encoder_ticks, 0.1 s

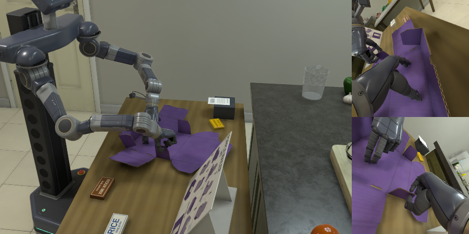R joints 21 63 -50 47 79 -71 -71, 652 -115 54, 17 5 -98, 22 97 9, 4, tips 17 32 107, 18 59 108, 7 43 74, -10 40 66, -21 40 60. L joints 32 66 -90 82 84 -53 -32, 501 13 16, 2 0 -100, -25 97 -1, 96, tips 15 9 124, 24 -102 125, 6 -102 124, -10 -40 66, -21 -39 59. Torso joints 492. Base. Camera 1214 -1364 1008, -33 80 -50, 92 38 0
2292,2766,1474,2582,2950,1239,1244,4,17,32,107,18,59,108,7,43,74,-10,40,66,-21,40,60,2410,2799,1028,2980,2999,1446,1689,96,15,9,124,24,-102,125,6,-102,124,-10,-40,66,-21,-39,59,492,0,0,2048

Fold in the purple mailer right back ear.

2287,2769,1475,2571,2952,1240,1238,0,17,36,107,19,54,108,7,43,73,-10,40,66,-21,40,60,2406,2780,1020,2958,2991,1455,1673,96,15,9,124,24,-102,125,6,-103,126,-10,-40,66,-21,-39,59,492,0,0,2048
